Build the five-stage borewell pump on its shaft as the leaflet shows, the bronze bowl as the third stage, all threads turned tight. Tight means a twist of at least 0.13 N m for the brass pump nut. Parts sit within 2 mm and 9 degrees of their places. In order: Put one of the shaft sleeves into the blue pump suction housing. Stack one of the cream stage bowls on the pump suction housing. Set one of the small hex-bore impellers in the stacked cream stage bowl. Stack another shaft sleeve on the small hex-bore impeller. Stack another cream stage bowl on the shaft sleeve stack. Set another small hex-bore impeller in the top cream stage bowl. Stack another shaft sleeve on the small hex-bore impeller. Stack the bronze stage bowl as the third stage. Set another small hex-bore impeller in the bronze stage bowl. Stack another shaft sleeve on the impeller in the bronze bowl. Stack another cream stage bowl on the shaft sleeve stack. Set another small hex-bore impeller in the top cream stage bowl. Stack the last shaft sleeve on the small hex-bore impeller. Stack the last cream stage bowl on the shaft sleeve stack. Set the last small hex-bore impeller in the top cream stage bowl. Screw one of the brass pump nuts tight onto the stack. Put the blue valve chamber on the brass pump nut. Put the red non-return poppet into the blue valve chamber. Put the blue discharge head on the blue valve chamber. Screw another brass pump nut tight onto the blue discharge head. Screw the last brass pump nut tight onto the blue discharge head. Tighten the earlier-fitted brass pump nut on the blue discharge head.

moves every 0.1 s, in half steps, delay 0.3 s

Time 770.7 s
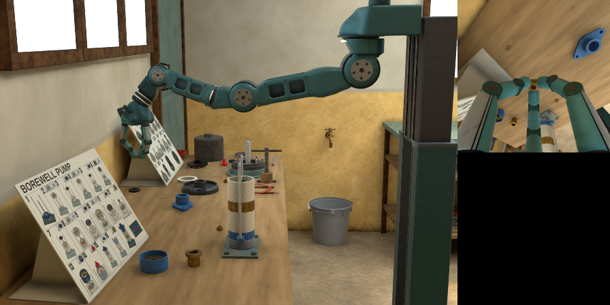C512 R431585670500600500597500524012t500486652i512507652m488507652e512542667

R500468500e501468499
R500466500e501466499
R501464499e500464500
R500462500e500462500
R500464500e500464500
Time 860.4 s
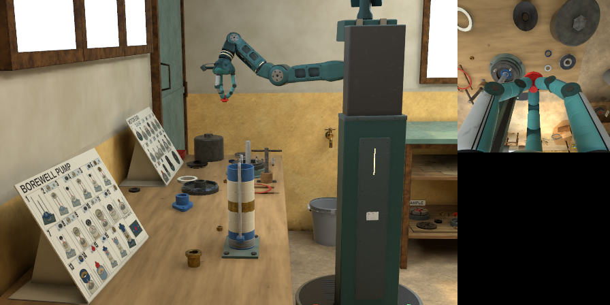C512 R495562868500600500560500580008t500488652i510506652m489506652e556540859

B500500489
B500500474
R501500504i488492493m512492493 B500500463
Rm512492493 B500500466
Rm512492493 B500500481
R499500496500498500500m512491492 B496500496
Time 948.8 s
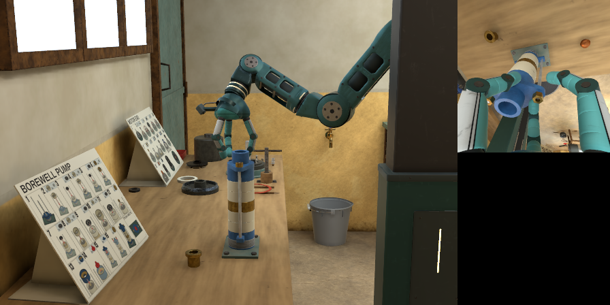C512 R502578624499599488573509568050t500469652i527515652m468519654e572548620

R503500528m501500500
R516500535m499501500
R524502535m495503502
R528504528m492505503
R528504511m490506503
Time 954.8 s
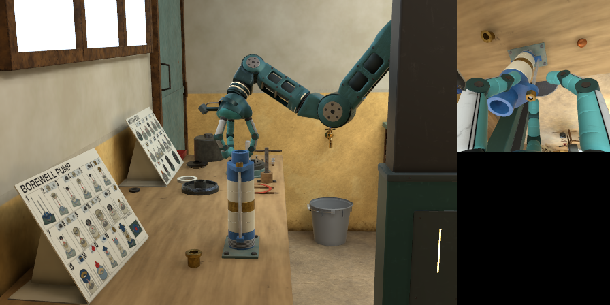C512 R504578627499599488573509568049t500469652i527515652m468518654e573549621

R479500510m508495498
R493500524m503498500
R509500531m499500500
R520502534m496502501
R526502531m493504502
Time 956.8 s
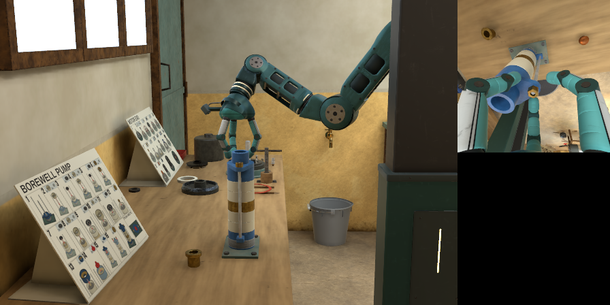C512 R505578626499599488573509568046t500469652i527515652m472516653e574550620

R472500495m506497498
R482500513m506497498
R493500524m502499499
R507500530
R519502532m498501501
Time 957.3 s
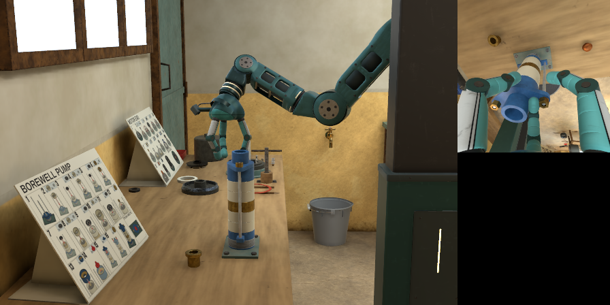C512 R499578623499599488573509568047t500469652i527515652m472516653e569547620

R526504531m495503502
R530504524m493504503
R528504505m492505503
R523500489m497502501
R508500474m500500499
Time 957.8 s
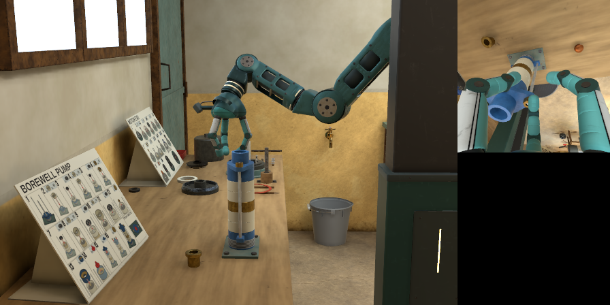C512 R501578631499599488573509568043t500469652i527515652m477513651e570546623

R491500469m501499499
R483500472
R479500473m504498500
R472500480m507496499
R470500493m508495499
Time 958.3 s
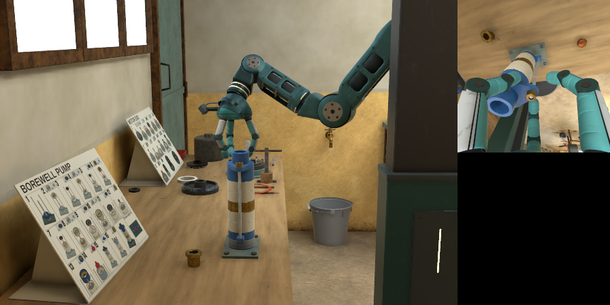C512 R504578627499599488573509568050t500469652i527515652m468518653e573549621

R480500511m508495498
R493500524m503499499
R507500530m499500500
R519500532
R526502531m494503502
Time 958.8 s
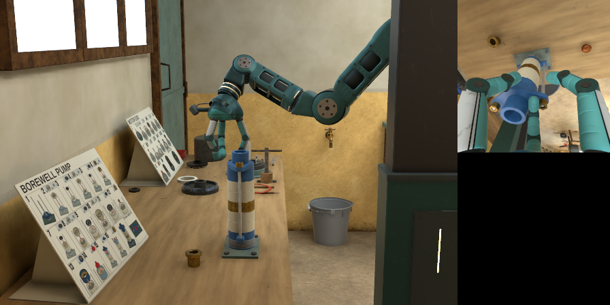C512 R498578624499599488573509568045t500469652i527515652m474515652e569546620

R527504521m492504503
R527502504m492505503
R523500489m497502501
R507500476m500500499
R490500470
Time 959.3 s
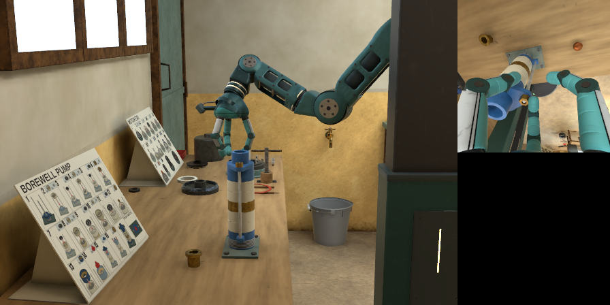C512 R502578632499599488573509568046t500469652i527515652m473515652e571547624

R483500472
R477500472m504498499
R472500480m507496499
R470500493m508495499
R480500511m508496499
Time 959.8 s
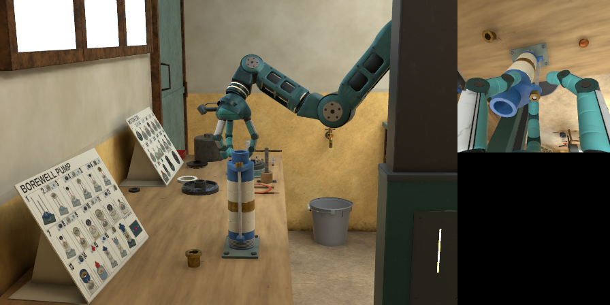C512 R503578625499599488573509568050t500469652i527515652m467519653e572548621

R493500524m502499500
R509498531m499501500
R519500532
R524502530m494504502
R527504521m492505502
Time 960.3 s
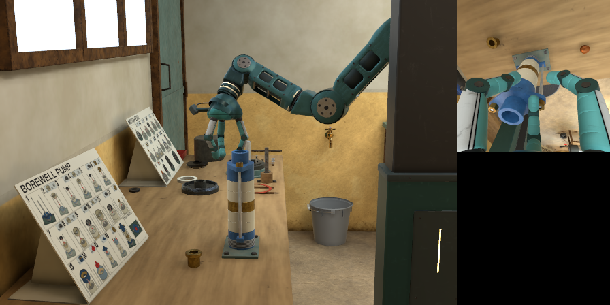C512 R498578626499599488573509568042t500469652i527515652m477513651e568546621

R527504504m492505503
R523500489m497502501
R507498476m501500500
R490500470
R483500472
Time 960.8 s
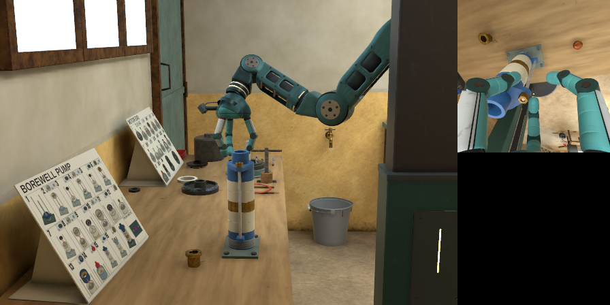C512 R504578631498599488573509568047t500469652i527515652m471517653e572548623

R479500473m504498499
R472500480m507496498
R470500493m508495498
R479500510m507496498
R493500524m504498499
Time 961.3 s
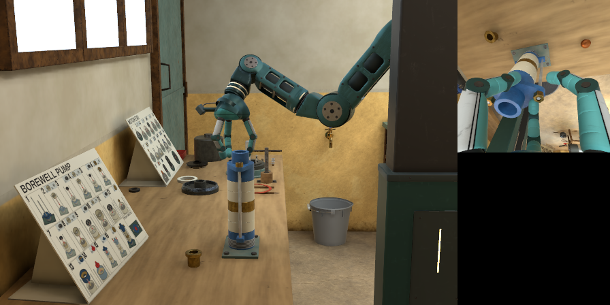C512 R502578624499599488573509568050t500469652i527515652m468519654e571548620

R507500530m500500501
R517500531m497502501
R524502530m494503502
R527504521m492504502
R525502505m493504502
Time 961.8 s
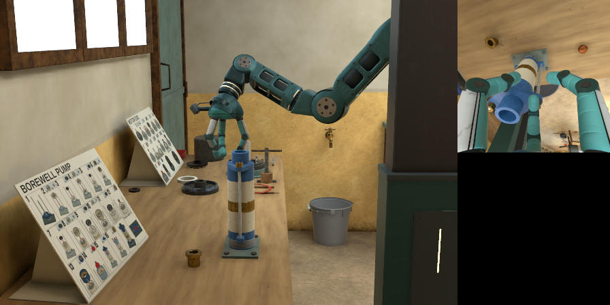C512 R498578627499599488573509568042t500469652i527515652m478512651e569546622

R524500487
R521498473m499500500
R514500466m501499500
R508500477
hold
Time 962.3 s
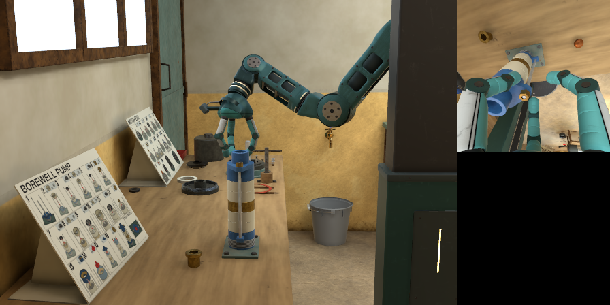C512 R505578630498599488573509568047t500469652i527515652m471517653e573548623

hold
R499500501
hold
hold
R508500497497490494500t500505500i496498500m505497500
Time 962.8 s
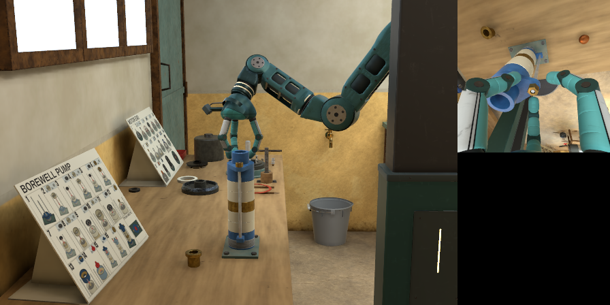C512 R507578626499599488573509568046t500469652i527515652m473516653e575550620

R516500496493482490500
R511500497496486493500t500505500i496498500
Rt500505500i496498500m504498500
Rt500503499i496498499m504498499
Rt500502500i499499500m502499500
Rt500503499i496498498m504497498
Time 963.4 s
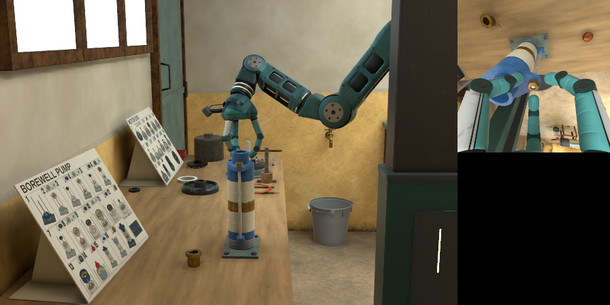C512 R509578625504599485567508574037t500473652i524514652m477513653e573549621

Rt500501500i499499500m501499500
Rt500504500i497498500m504498500
Rt500503501i498499501
Rt500504501i497498501m503498501
R500500500t500504500i497498500m504498500
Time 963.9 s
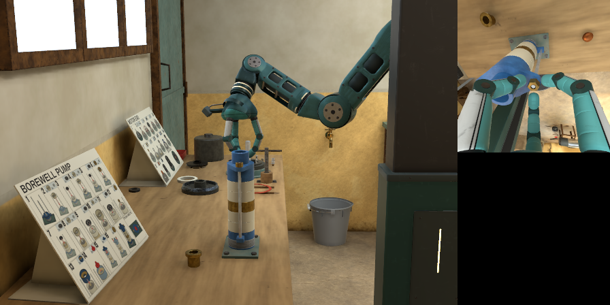C512 R509578625505599485567508574028t500478652i519511651m481511652e573549621

Rt500505500i496498500m504498500
Rt500505500i496497500m505497500
Rt500501500i496498500
Rt500499500i496498500m501500500
Rt500504498i497498498m504497497
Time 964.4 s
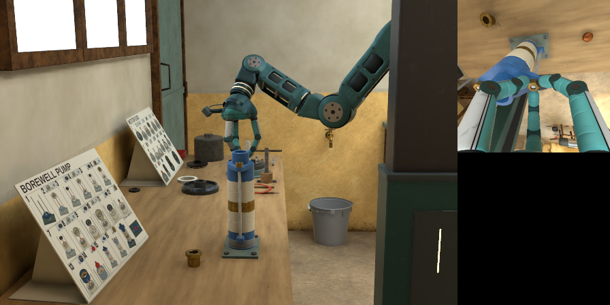C512 R509578625505599485567508574017t500483653i515509652m486508652e573549621

Rt500514494i486492492m515491491
Rt500520490i480488487m522487486
hold
R500498500500502500500
R500500500500516500500
R501500501500530500500
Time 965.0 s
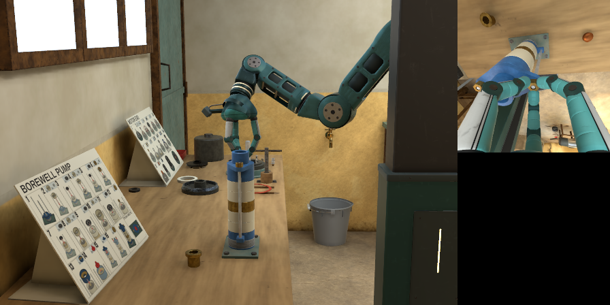C512 R509578625505599486567508574012t500485653i512507652m488507652e573549621

R501498501500536500500
R501500501499536499500
R501500501500536500500t500519490i480488486m522487485
R501498501500538500500t500517491i481489488m520487487
R501498501500538500500t500520489i479487485m523486484
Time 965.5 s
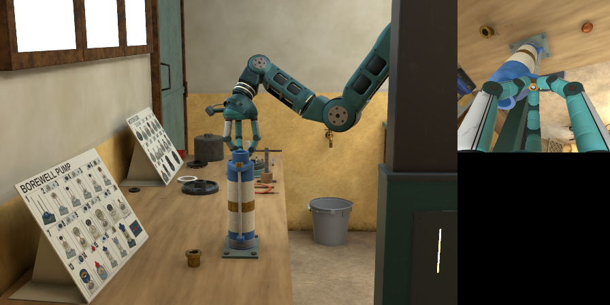C512 R509578625502599485581507558012t500486652i512507652m488507652e576551620

R501500501500536500500t500522487i476486482m526484481
R501500501499536501500t500524486i474484480m528483478
R501498501499536501500m528483478
R503498500500536500500m528483478
R501498499500534500500m528483478
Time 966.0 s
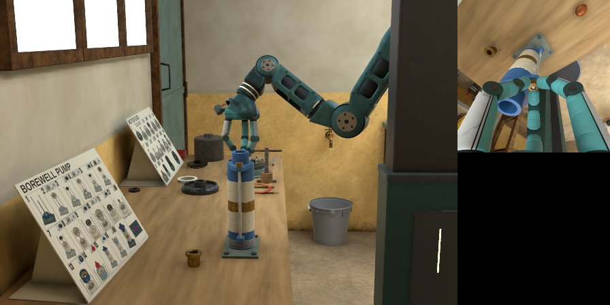C512 R509578625496599485596508526012t500486652i512507652m488507652e581555616

R500498500500522500500
hold
hold
Rt500518490i479488486m522486485
Rt500506497i493496496m508495496
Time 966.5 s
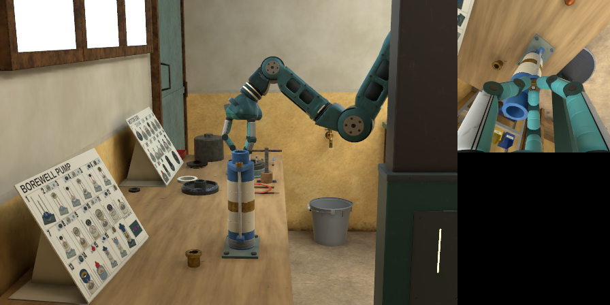C512 R509578625492599487600508500012t500486652i512507652m488507652e584557613

Rt500499500i501500500m499500500
Rt500499500i501501500
R501500501t500498500i502501500m499501500
Rt500498500i502501500m499501500
Rt500495499i505503500m495503499
Rt500493499i505503500m493504499
Rt500495500i505503500m495503499
hold
R500500500500496500500
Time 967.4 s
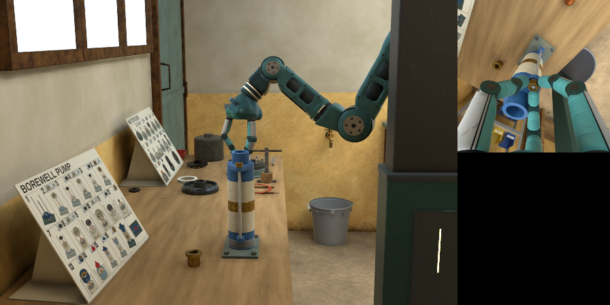C512 R509578625492599487600508500018t500483653i515508652m485509653e584557613

R499500499500470500500
R497500500499442499500
R497500503500428500500
R497500503500426500500
R499500501500428500500
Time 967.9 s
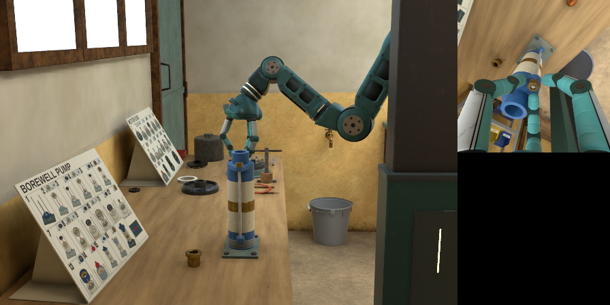C512 R509578625493599486599508510030t500477653i520512652m480512652e583556614

R499498499499432501500
R499498499497458500500
R500498500499486499500
hold
hold
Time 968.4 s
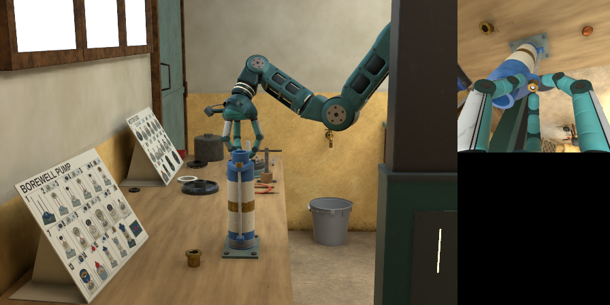C512 R509578625504599485571508570030t500477653i520512652m480512652e574550621

Rt500503500i498499500m501499500
Rt500505500i496498500m503498500
Rt500505500
Rt500505500i496498500m503498500
Rt500505500i496498500m503498500
